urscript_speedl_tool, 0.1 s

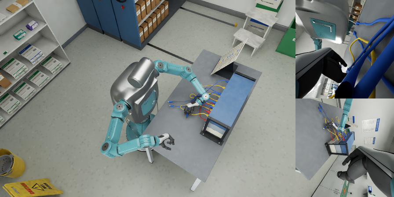R 40 1336 443, 54 76 -37, 57 -1 82, 14, tips 15 26 124, 15 68 126, 6 44 74. L 215 1704 859, -30 75 -58, 93 37 1, 14, tips 14 -26 125, 15 -68 126, 6 -43 74. Base. Camera 2526, -7 85 52, 100 9 0

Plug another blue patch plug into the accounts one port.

speedl(in_tool([0.000, 0.000, 0.000, 0.00, 0.00, 0.00]), a=5) # right
rq_move(217) # right
set_thumb([0.000, 0.000, 0.000]) # right
set_index([0.000, 0.000, 0.000]) # right
set_middle([0.000, 0.000, 0.000]) # right
speedl(in_tool([0.000, 0.000, 0.000, 0.00, 0.00, 0.00]), a=5) # left
rq_move(216) # left
set_thumb([0.000, 0.000, 0.000]) # left
set_index([0.000, 0.000, 0.000]) # left
set_middle([0.000, 0.000, 0.000]) # left
set_base([0.000, 0.000, 0.00])
